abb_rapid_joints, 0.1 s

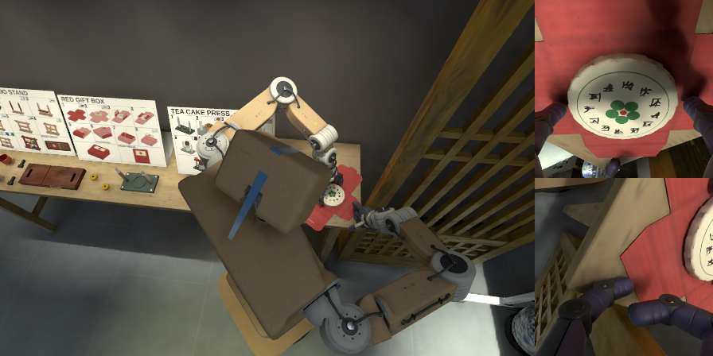R joints 87 16 -116 94 -38 -5 86, 392 -36 13, 8 43 -90, 17 88 44, 0, tips 0 1 146, 0 12 108. L joints 92 19 -117 101 -47 -5 3, 379 97 22, 7 -27 -96, 97 24 0, 108, tips 0 63 146, 0 -62 147. Torso joints 500. Base. Camera -91 -234 1148, 23 42 -88, 82 -56 -5
T_ROB_R: MoveAbsJ [87.1,16.2,-115.6,94.1,-37.5,-4.8,85.9], vmax, fine, tool0;
T_ROB_R: g_MoveTo 0.0;
T_ROB_R: Set_thumb [0.0,0.8,146.0];
T_ROB_R: Set_index [0.0,11.6,108.2];
T_ROB_L: MoveAbsJ [92.4,19.4,-116.9,100.9,-47.2,-5.0,2.8], vmax, fine, tool0;
T_ROB_L: g_MoveTo 108.1;
T_ROB_L: Set_thumb [0.0,63.1,146.0];
T_ROB_L: Set_index [0.0,-61.6,146.6];
Set_torso [499.8];
Set_base [0.0,0.0,0.0];

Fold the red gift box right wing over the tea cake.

T_ROB_R: MoveAbsJ [87.0,16.1,-115.7,93.9,-37.5,-4.7,85.8], vmax, fine, tool0;
T_ROB_R: Set_thumb [0.0,-3.2,148.0];
T_ROB_R: Set_index [0.0,12.2,108.9];
T_ROB_L: MoveAbsJ [91.1,21.1,-117.1,101.0,-45.0,-5.7,0.8], vmax, fine, tool0;
T_ROB_L: g_MoveTo 108.5;
T_ROB_L: Set_thumb [0.0,63.4,146.1];
T_ROB_L: Set_index [0.0,-61.9,146.5];
Set_base [0.1,-0.2,0.0];
